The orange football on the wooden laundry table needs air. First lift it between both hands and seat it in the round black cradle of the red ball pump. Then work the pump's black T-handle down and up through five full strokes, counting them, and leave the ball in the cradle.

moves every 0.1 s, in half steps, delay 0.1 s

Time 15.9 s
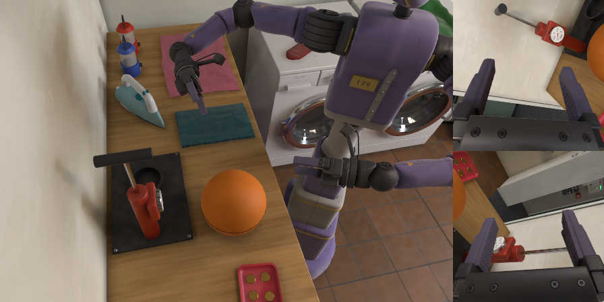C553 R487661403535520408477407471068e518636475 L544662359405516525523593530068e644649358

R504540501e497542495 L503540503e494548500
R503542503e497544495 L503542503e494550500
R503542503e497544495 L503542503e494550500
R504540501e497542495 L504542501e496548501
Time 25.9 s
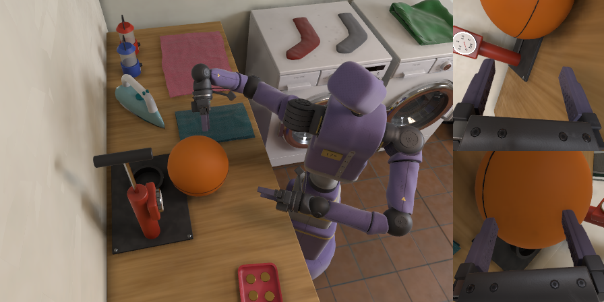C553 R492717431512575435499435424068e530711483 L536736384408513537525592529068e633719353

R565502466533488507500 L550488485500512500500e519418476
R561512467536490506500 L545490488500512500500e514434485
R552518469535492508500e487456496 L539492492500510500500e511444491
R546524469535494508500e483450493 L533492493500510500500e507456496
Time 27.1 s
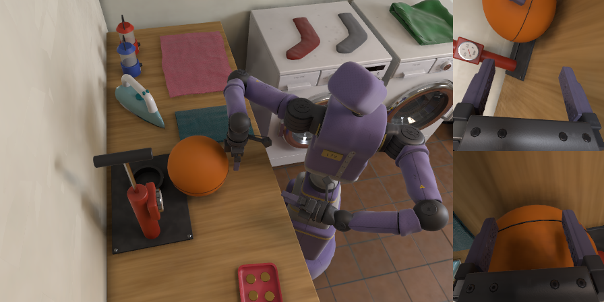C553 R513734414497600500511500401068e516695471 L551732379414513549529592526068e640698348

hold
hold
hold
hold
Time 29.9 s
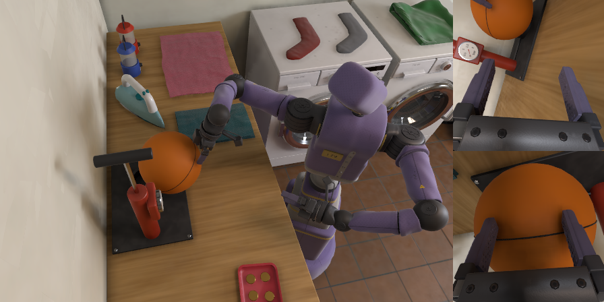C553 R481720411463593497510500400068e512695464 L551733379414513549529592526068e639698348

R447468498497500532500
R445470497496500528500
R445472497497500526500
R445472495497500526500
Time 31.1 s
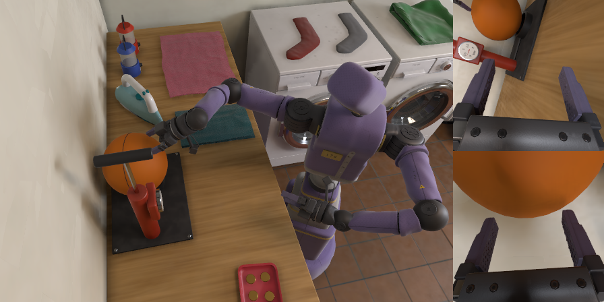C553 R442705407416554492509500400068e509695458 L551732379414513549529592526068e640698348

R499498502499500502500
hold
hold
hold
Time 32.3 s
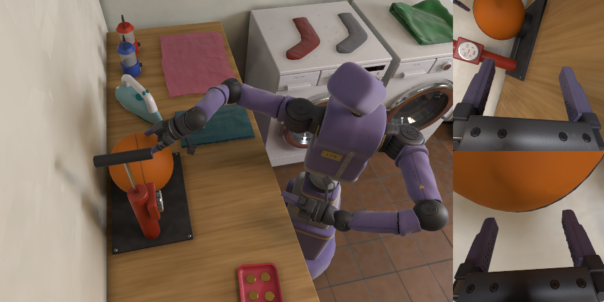C553 R443702407415551491508495400068e509695459 L551732379414513549529592526068e640698348

R530448488469510506500
R534446480467510507500
R534448474465510507500
R534450468465510507500
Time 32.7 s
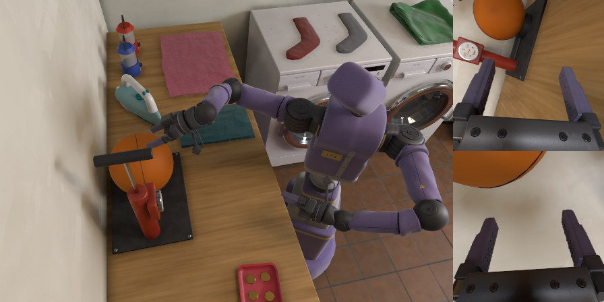C553 R450691403411544485501470404068e509694458 L551732379414513549529592526068e640698348

R532452465467510507500
R533454463467510507500
R533456462467510507500
R532458461467510507500
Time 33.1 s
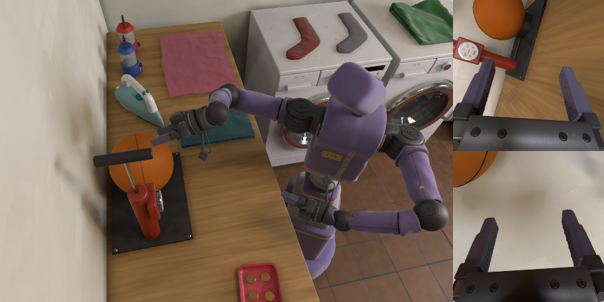C553 R457681394408535482496447415068e506695450 L551732379414513549529592526068e640698348

R530458460467510507500
R528460458467510507500e495496449
R528462458467508507500e496492447
R526462459466510509500e500492448
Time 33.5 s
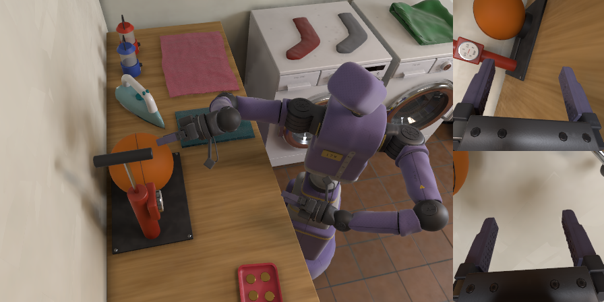C553 R462673385405525482494427432068e505694439 L551732379414513549529592526068e640698349

R524464457466510509500
R524466459467510507500e505482452
R521468460467508507500e508466465
R519468462467508507500e510460470
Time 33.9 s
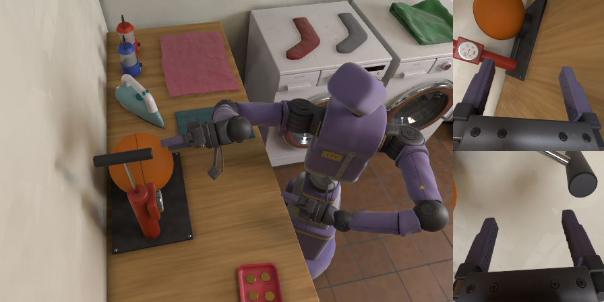C553 R467666375402515484494412454068e506689429 L551732379414513549529592526068e640698348

R516472465467510507500e513460466
R512474466465510507500e515462467
R507476469465508507500e515468467
R501480473467508507500e516470471
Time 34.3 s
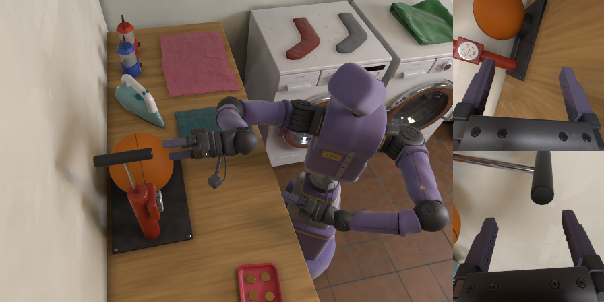C553 R468660368401507488496403476068e508682424 L551732379414513549529592526068e640698348

R495486480469510508500e516474473
R493490488474508505500e512484478
R493494494481504503500e509492484
R496496499e505496489
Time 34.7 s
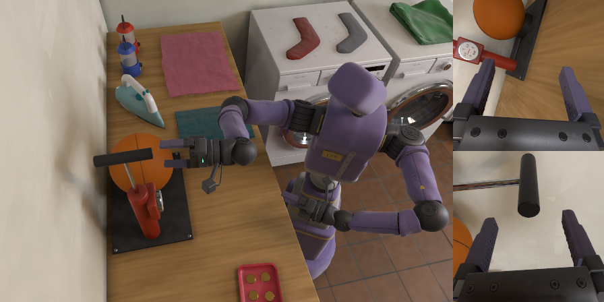C553 R466658363400500495500400499068e511676419 L551733379414513549529592526068e640698348

R501498502498500501500
hold
hold
hold
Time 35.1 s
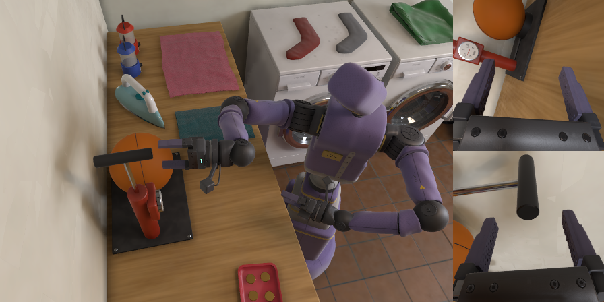C553 R466658363400500495500400500068e511676419 L551732379414513549529592526068e640698348

hold
hold
R505498504
hold
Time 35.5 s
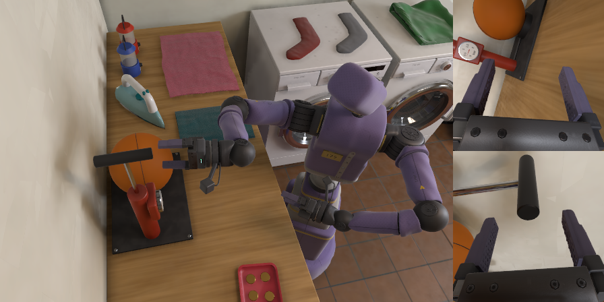C553 R466658363400500495500400500068e511676419 L551732379414513549529592526068e640698348

hold
hold
R477500502500500500486e504496495
R450500501500500500476e506490493
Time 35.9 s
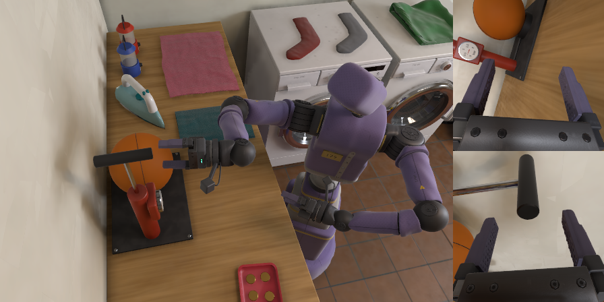C553 R465658363400500495500400500068e511676419 L551732379414513549529592526068e640698348

R440500500e507488490
R442500500e508492486
R456498500
R475498501
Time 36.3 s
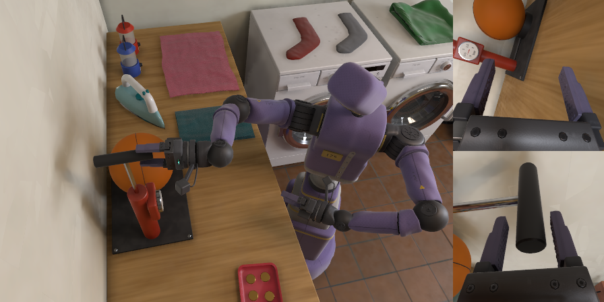C553 R450659363400500495500400500044e512674418 L551733379414513549529592526068e640698348

hold
R501496502
R503496503499500502460
R505498504500500500460
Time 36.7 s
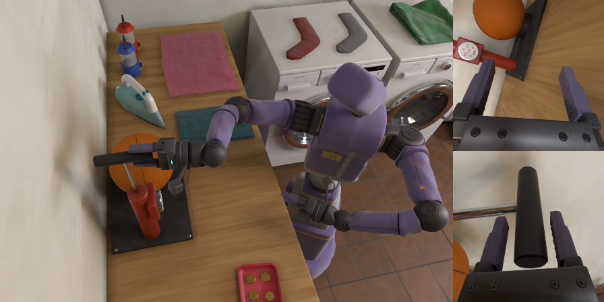C553 R449658363400500495500400500044e512674417 L551732379414513549529592526068e640698348

R505498504500500500460
R503498503500500500463
hold
hold
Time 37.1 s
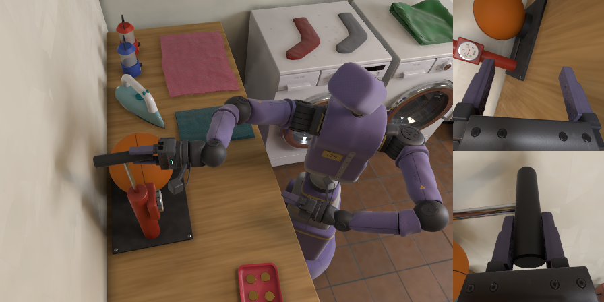C553 R449658363400500495500400500027e512674417 L551732379414513549529592526068e640698348

R503506503
R504532501
R502564501
R502592501
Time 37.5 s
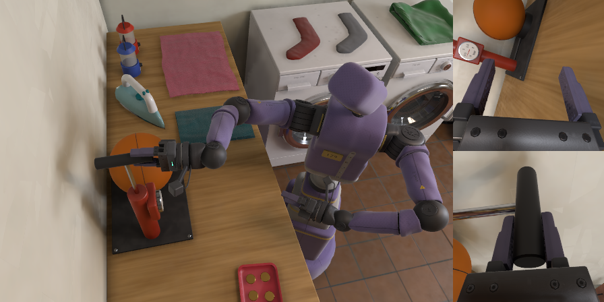C553 R449664363400500495500400500027e511677418 L551732379414513549529592526068e640698348

R500610500
R498616499
R498616499
R496600499
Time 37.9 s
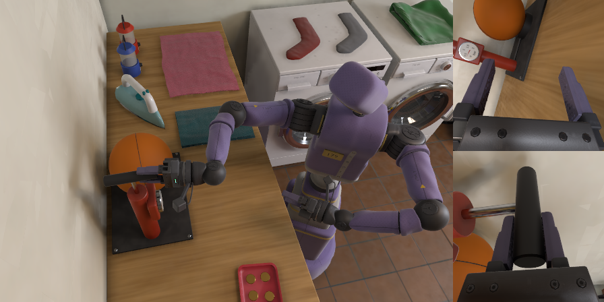C553 R449682363400500495500400501027e509683420 L552732380414513549529592526068e640698348

R496578499
R496554499
R496538499
hold
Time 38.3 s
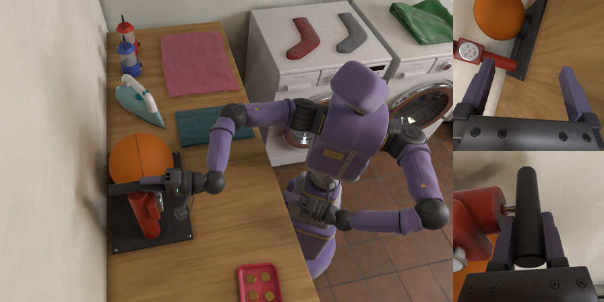C553 R449691363400500495500400501027e508685419 L552732380414513549529592526068e639698348

R496526499
R498490499e502488499
R498450499e506474500
R500420500e510468494
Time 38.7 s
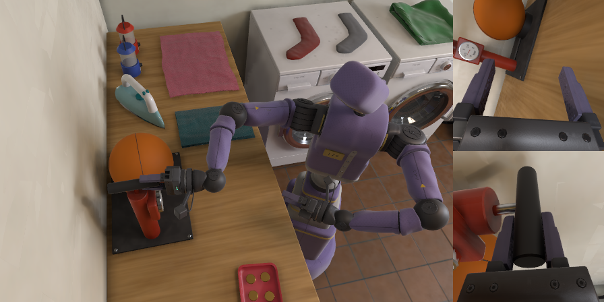C553 R449686363400500495500400500027e509683419 L551732380414513549529592526068e639698349

R500410500
R502408501
R504414501
R504438501
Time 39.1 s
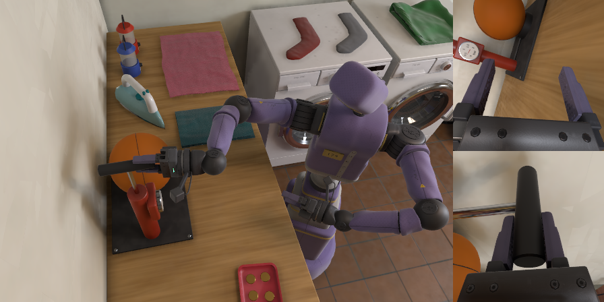C553 R449662363400501495499400499027e513674417 L551732379414513549529592526068e639698348

R504464501
R504484501
R504502501
R504530501
